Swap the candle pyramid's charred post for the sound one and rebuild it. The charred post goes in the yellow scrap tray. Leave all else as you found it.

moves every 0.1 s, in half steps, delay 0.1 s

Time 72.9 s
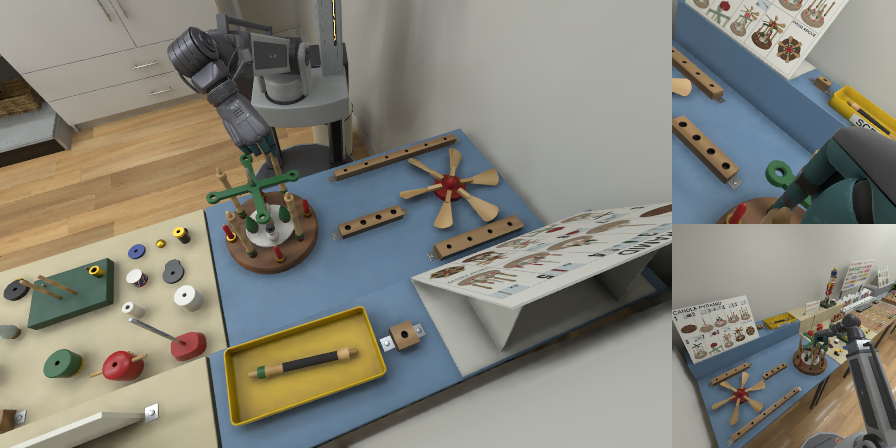C558 R457628380517598512556500417001t515531622i516561622m507533571r492529564l483531557e433592417

R501510496
R500512498
R500512498
R501510496
R501510496
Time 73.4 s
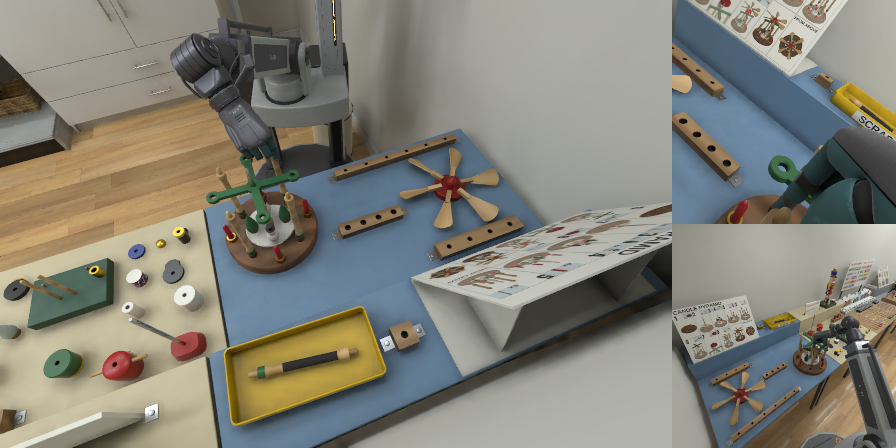C558 R457631380517598512556500417001t515531622i516561622m507533571r492529564l483531557e433594417

R498512498
R498512498
R500512498
R500512498
R498510498
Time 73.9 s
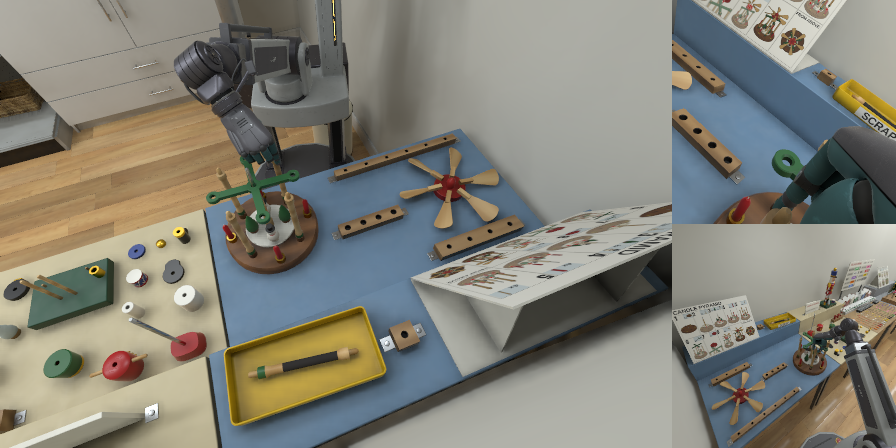C558 R457634380517598512556500417001t515531622i516561622m507533571r492529564l483531557e434598417

R498510498
hold
R498500498t501510497i501491498m500500499
R500500498
hold
hold
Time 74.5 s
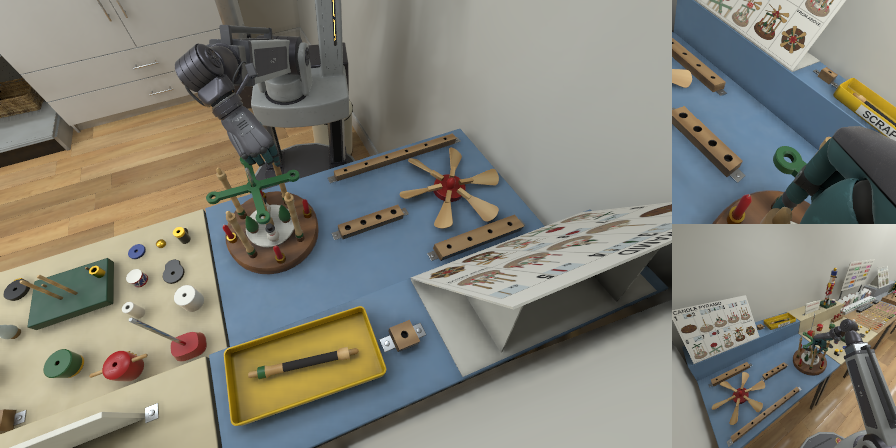C558 R457635380517598512556500417001t515531622i516561622m507533570r492529564l483531557e434598417

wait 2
Rt501508498i501494499
Rt500503499i500498499r500500499
Rt500499500i500501500r500500499
Rr499500500
Rt500499500i500501500r499500500
Rt500499500i500501500r500500499
Rt500497500i499503501r500500499
Rt500493500i499509501m500500504r500500503l500500504
Rt500492500i499510501m500501505r500501507
Rt500495500m500502511r500501505l500500509
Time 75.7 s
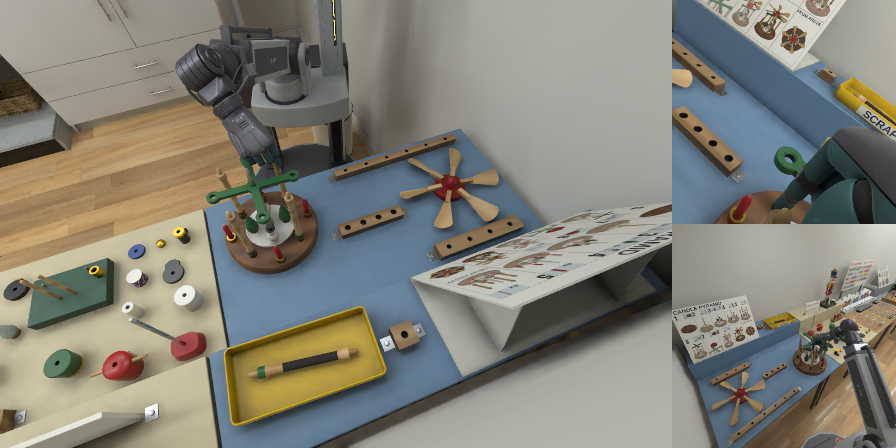C558 R457635380517598512556500417012t515524622i515569623m507533573r492529568l483531559e434598417

Rt500499500i500503500m500501506r500500503l500499507
Rm500501504r499502507l500501509
Rm499501506
Rl500502504
R500496498m500501505r500501502l500501502
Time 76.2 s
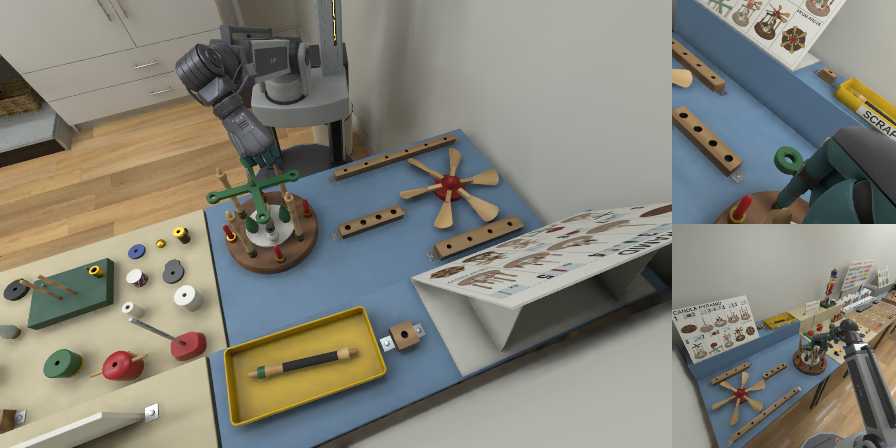C558 R457635380517598512556500417016t515522622i515572623m506535583r491531577l482532569e434598417

R500480500m500501503
R498458500t500499500i500501500m500501502
R498436498500504500500t500495500i500505500
R497424494500510500500t500494500i500506500m500501501
R495432493500520500500
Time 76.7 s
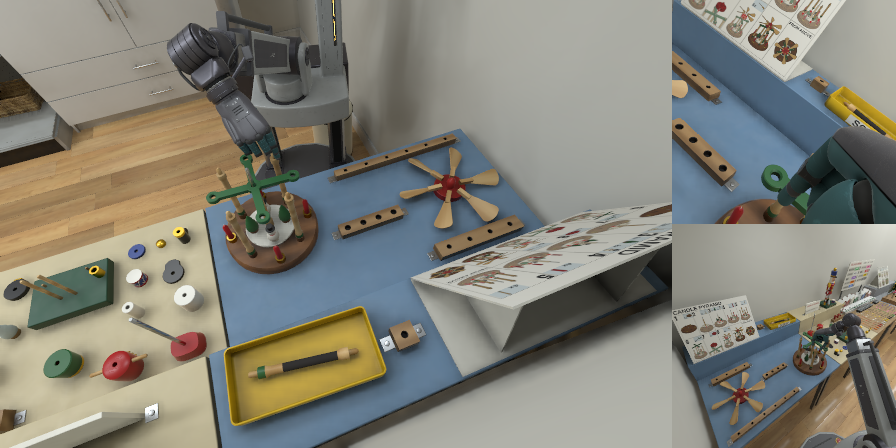C558 R457622380517598511553500415022t515519622i515576623m506536586r492532578l482532570e434587416

R493446491500530498500
R494460487500534498500
R492472485500534500500
R490480483502536500500
R489484478500536498500
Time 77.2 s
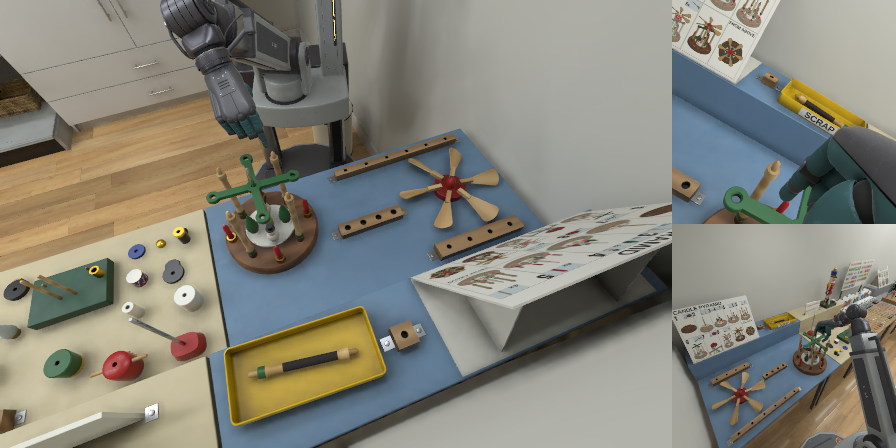C558 R455611376521598505524500403026t515517622i515578623m506537587r492532578l482532570e437578419

R489490472500536500500
R488494470500536500500
R486498470500536500500
R486504470500536500500
R486508468500536500500
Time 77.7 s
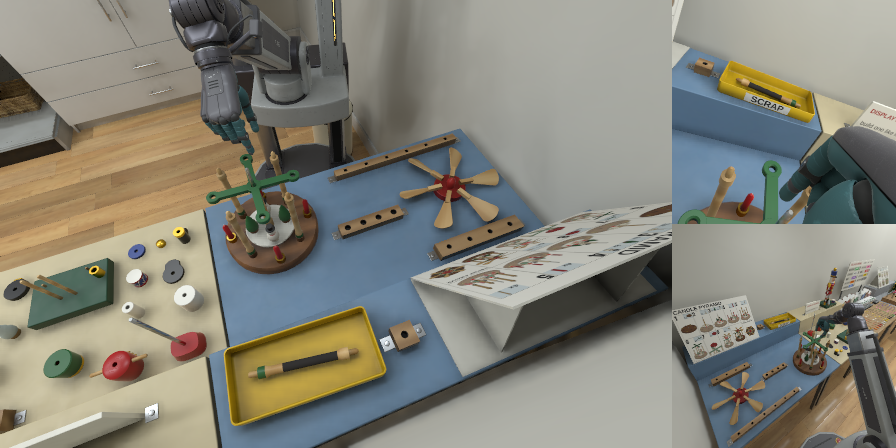C558 R452610369522597498490501400026t515517622i515578623m506537587r492532578l482532570e441577417

R484510468498536500500
R484514470498534500500
R484514472500532500500
R487512478500524500500
R492510485500516502500
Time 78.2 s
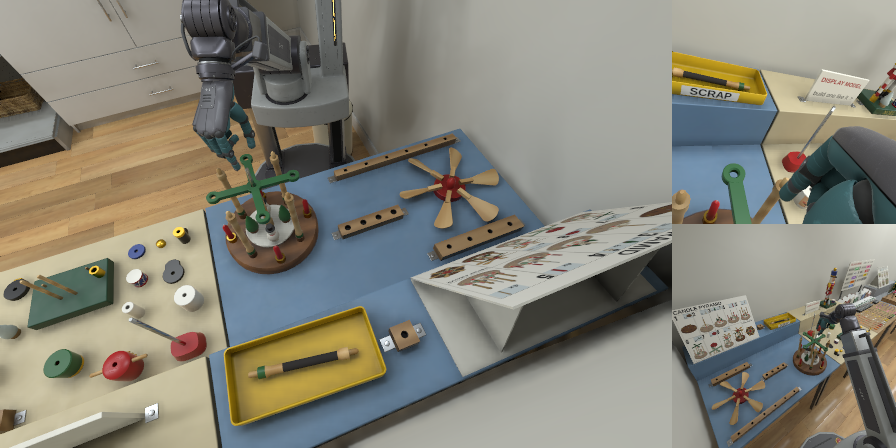C558 R448613361521597491461500408026t515517622i515578623m506537587r492532578l482532570e445579413

hold
R499500496500502500500
R498500498
hold
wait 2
R500520500496500501500
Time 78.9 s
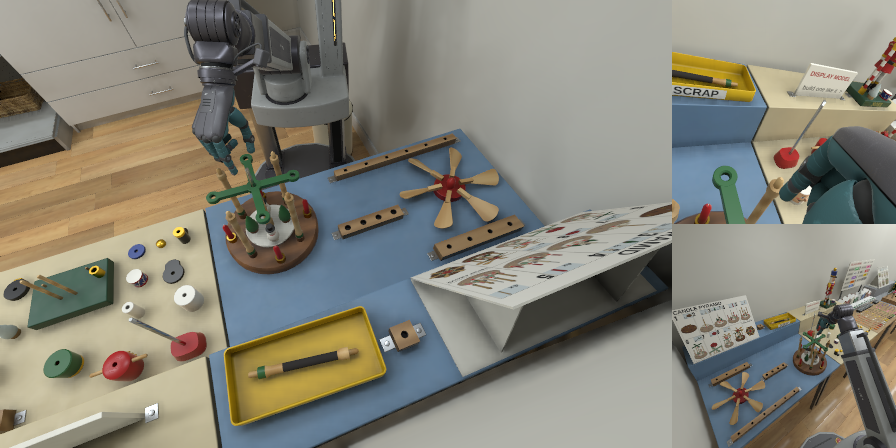C558 R448613360521597491458500409026t515517622i515578623m506537587r492532578l482532570e446580412

R500542500492500503500
R500558500
R500564500498500502500
R498560500
R498552498
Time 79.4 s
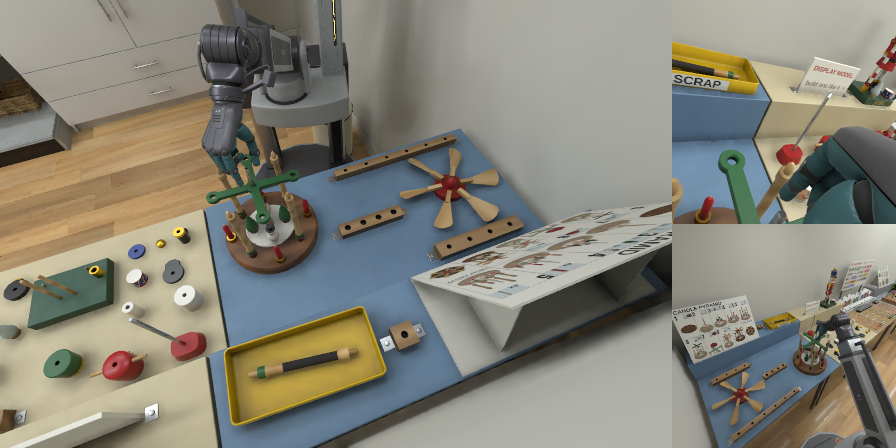C558 R448625360519597487458496409026t515517622i515578623m506537587r492532578l482532570e447591415

R498540498
R500528498
R500514500
hold
R498500498
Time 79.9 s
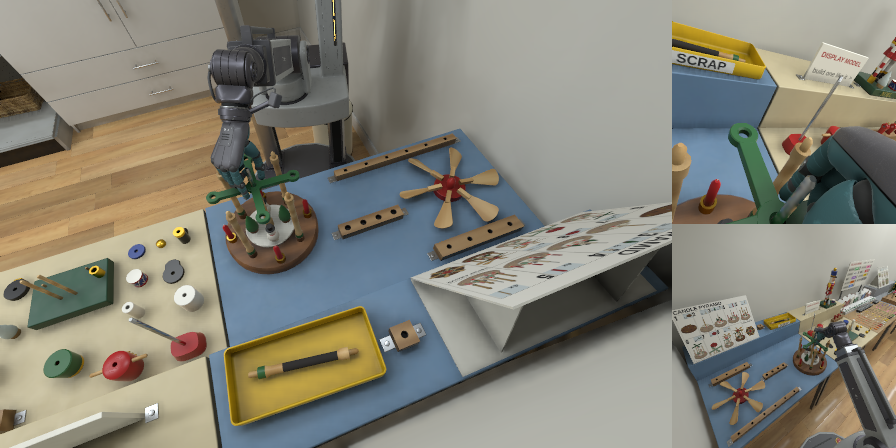C558 R448634361519597487458496409026t515517622i515578623m506537587r492532578l482532570e447599416

Rt500504500i500498500
Rt500508500i500494500
Rt500511500i500491500
Rt500511500i500489500
Rt500509500i500493500
Rt500501499i500494499
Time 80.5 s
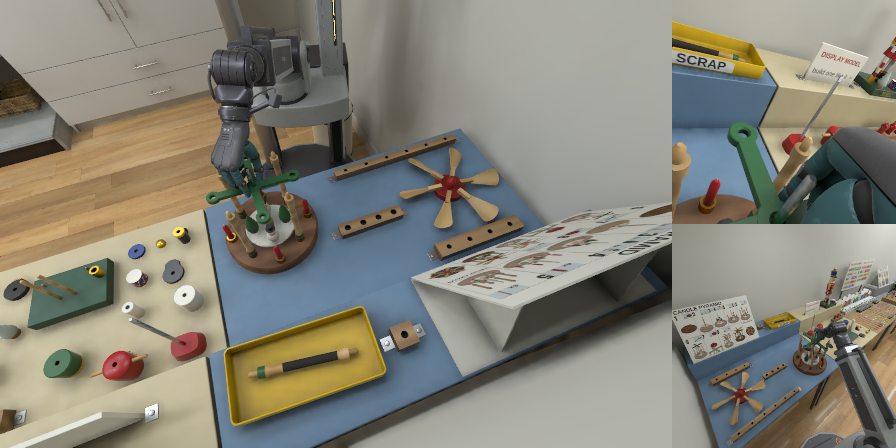C558 R448634360519597487458495409014t515525622i515571623m506537587r492532578l482532570e447599416

Rt501508497i501488498m500499497r500499497l501500498
Rt502515494i503481496m500498496r500499496l502499496
Rt502519494i503481496m500498496r500499496
Rt502513496i502488498m500498496r500499496l502499496
Rt501508498i501493499m500498496r500499496l501499496
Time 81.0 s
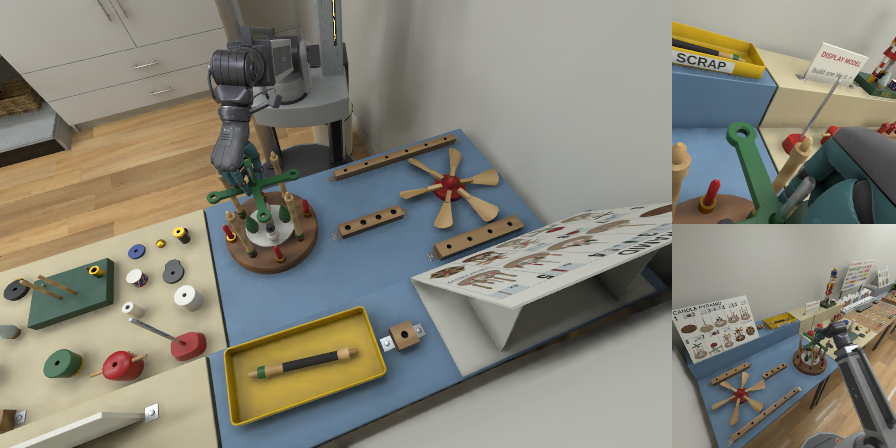C558 R448634360519597487458496409011t515525622i515568623m506535583r492531575l483531566e447599416

Rm500498496r500499496
Rm500499496r500499496l501499496
R498498498m500499496r500499496l501500497
R498494498504500497500m500499496r500499496
R498490498m500499496r500499496l500501498
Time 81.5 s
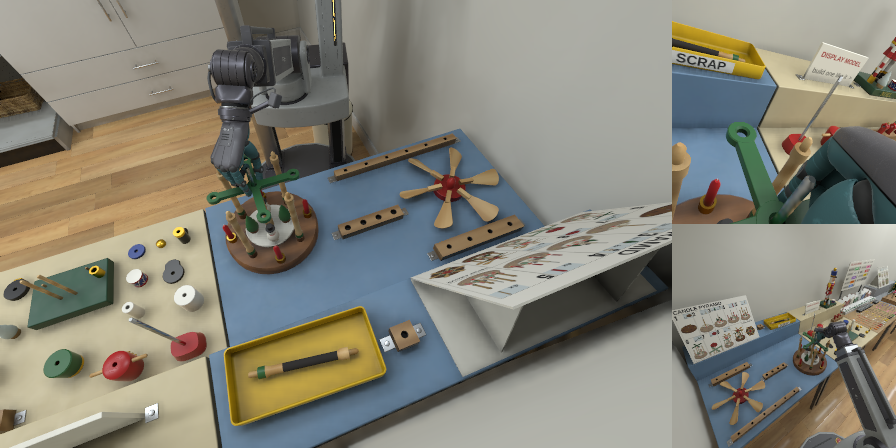C558 R448634360519597487458496409011t515525622i515569623m507533577r492529570l484530561e446598416

R498490498504498497500
R498486498504492497500t501507498m500500497r500500496l500501499
R496482497502484498500
R497478496500476500500
R499474496500470500500
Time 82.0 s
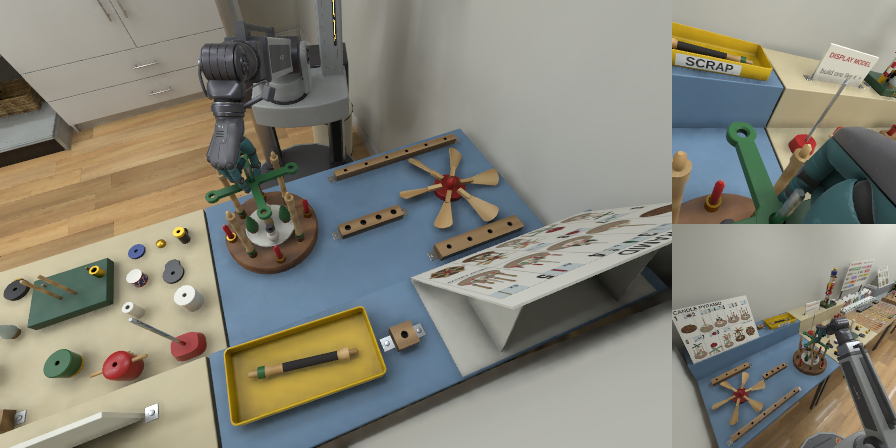C558 R447630360522597492466500406011t515524622i515569623m507532573r492529566l483531558e443594413

R498476498500468498500
R498482498500466498500
R499490496500466500500t500508498m500500498r500500498l501500500
R499496496500466500500t501509498i501491499
R498500498500466498500t500508498i500492499
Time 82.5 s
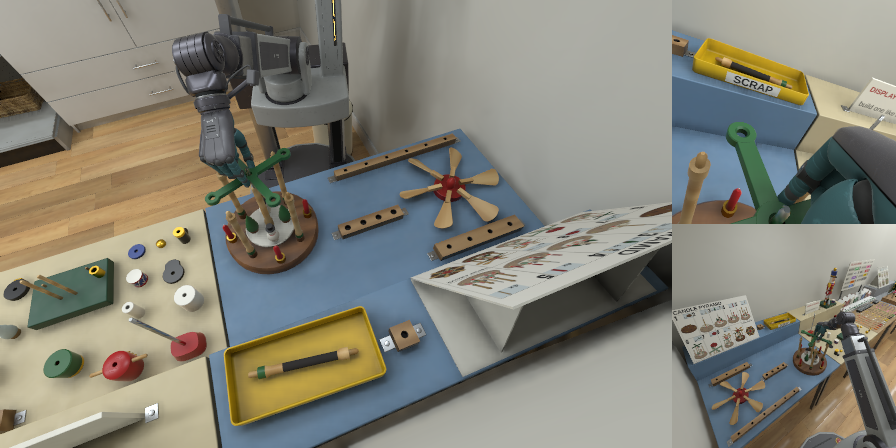C558 R447625360523597499494500400011t515524622i515569623m507532573r492529566l483531558e436590410

R498500498500464498500t501509498i501491499
R499500496500466500500
R501500496500470500500t501510497i502489498r499500498
R500500498500474500500t501509498i501492499m500500499
R498500498500480500500t501508498i501493499
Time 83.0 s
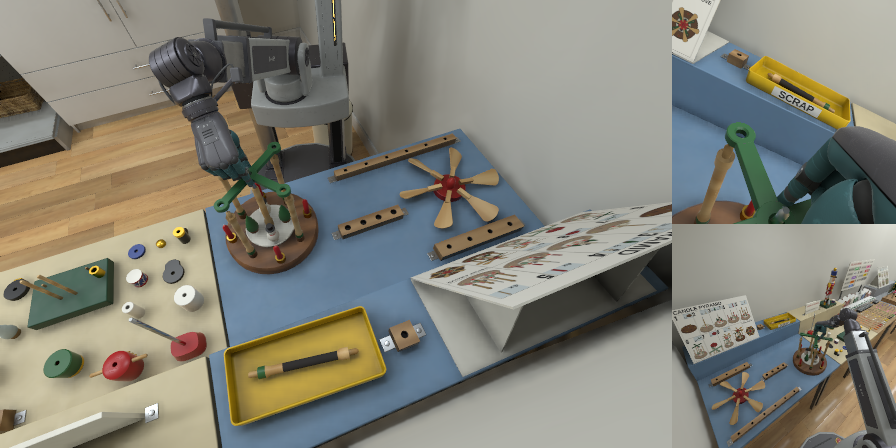C558 R447625360523597506528500404011t515524622i516569623m507532571r492529565l483531557e429589404

R498500498500488498500
Rm500500501
Ri500492499
hold
hold
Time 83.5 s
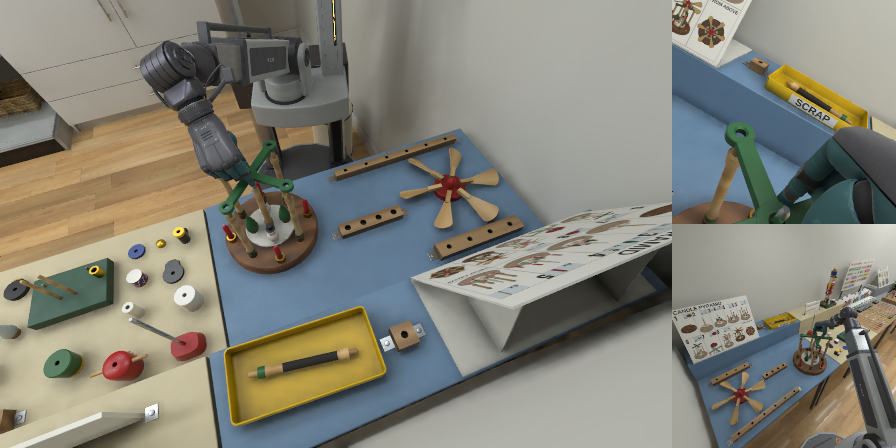C558 R447625360523597508535500406011t515524622i516569623m507532571r492529565l483531557e427589403

R500502498502502500500
R501508496502502502500
R499510496500504502500
R498510498500504502500
R500512498500502502500
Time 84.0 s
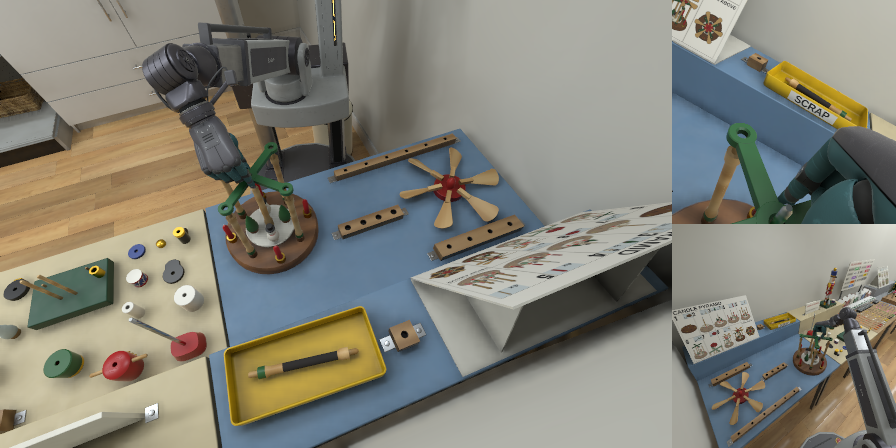C558 R447627360522597508533500406011t515524622i515569623m507532571r492529565l483531557e428590403

R501512496500502502500
R500512498
R500512498
R498512498
R498510498
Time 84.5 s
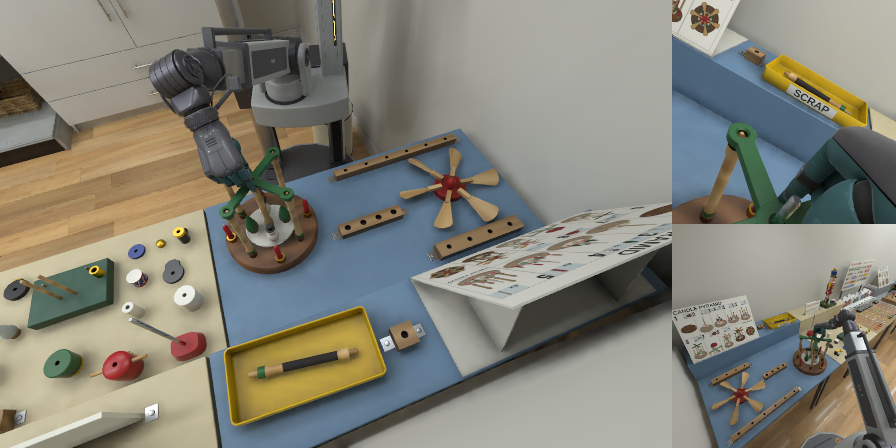C558 R447630360521597508532501405011t515524622i515568623m507532571r492529565l483531557e429593403

R500510500
R500512500
R498510498
R498500498t500509498
Rt500510498i501491499
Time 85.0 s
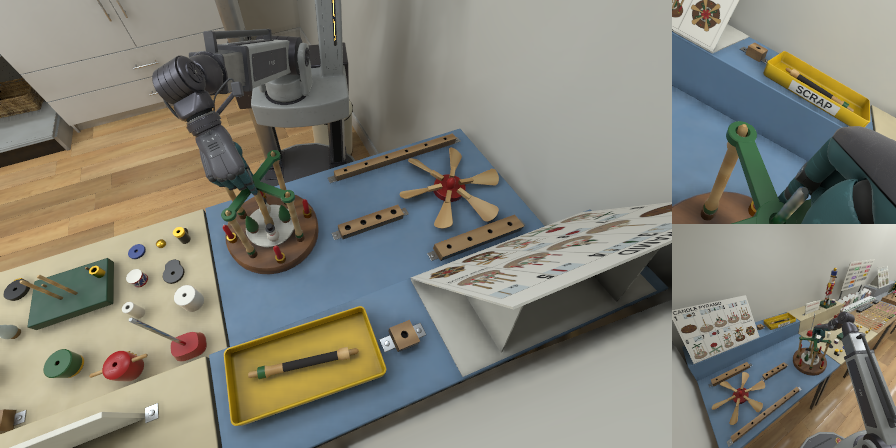C558 R447632360521597508532500405011t515524622i515568623m507532571r492529565l483531557e429595403

Rm500500499
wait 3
Rt500509498i501492499l501500500
Rt500504499i500497499r500500499l501500500
Rt500499500i500501500r500500501l500500501
Rr500500501l500500501
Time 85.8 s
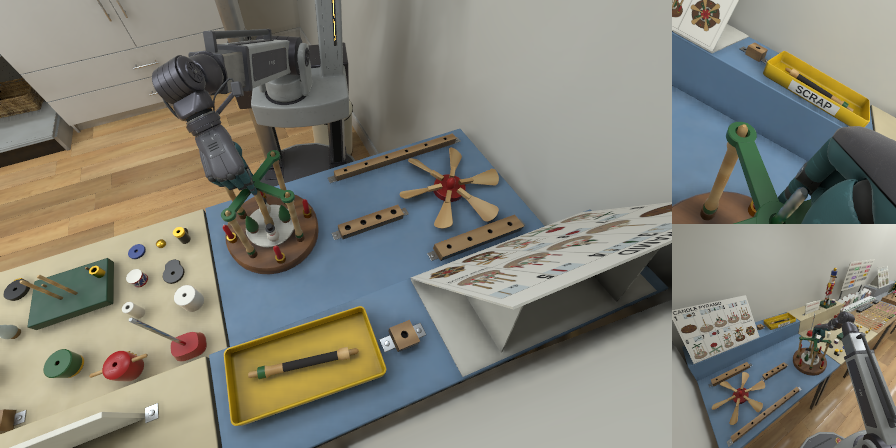C558 R447632360521597508532501405012t515524622i515570623m507532570r492529565l483531557e429595403

Rt500499500r499500500
Rt500499500i500501500r500500499
Rt500498500i500502500
Rt500494500i500506500m500500503r500500501l500500502
Rt500492500i500509500r500501505l500501505
Rt500495500i500507500m500502510l500501506
Rt500498500i500503500m500501507r500501504l500501509
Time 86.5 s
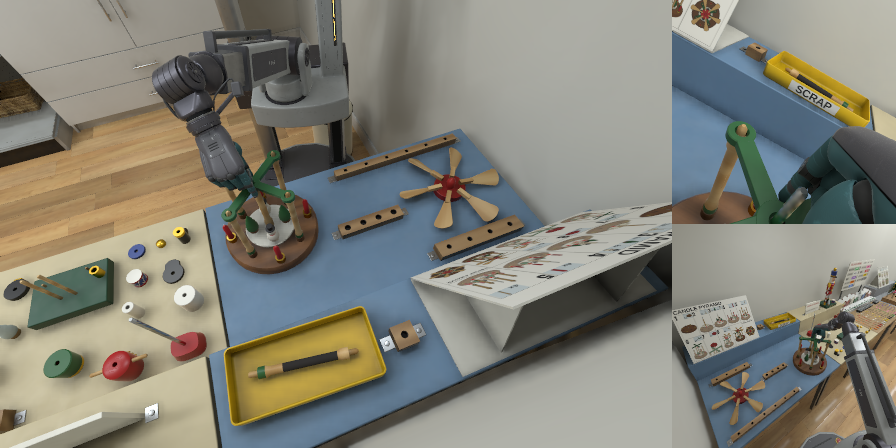C558 R447632360521597508532501405024t515516622i515578623m507533574r492529570l482531561e429595403

Rt500501500r500501503
Rm500501506r499501503l500501504
R500486498r499501503l500501502
R500464498r499501503l500501502
R498442498m499501503r500501503
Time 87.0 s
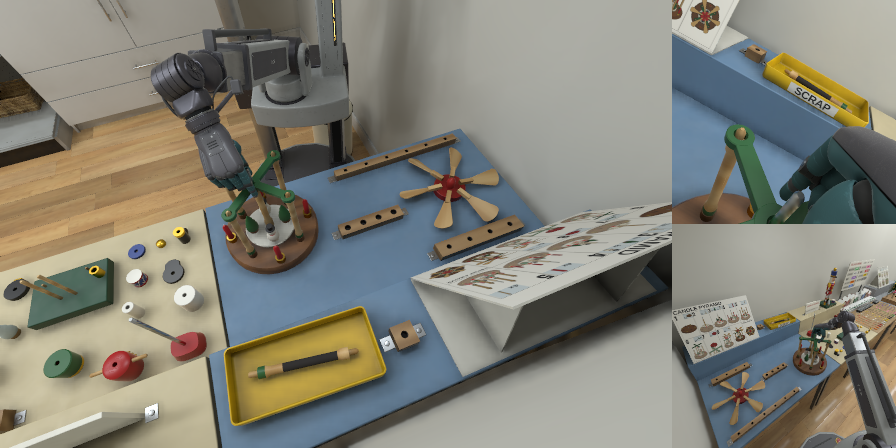C558 R447630360521597508532501405024t515517622i515579623m507534583r491531575l482532567e429594403

R500426498t500499500i500501500m499502503r500501503l501500503
R524438505500502500500t500503500i500497500r500500502
R559466514500502502500
R584496521499502504500l500500501
R594518524t501502500i500496500
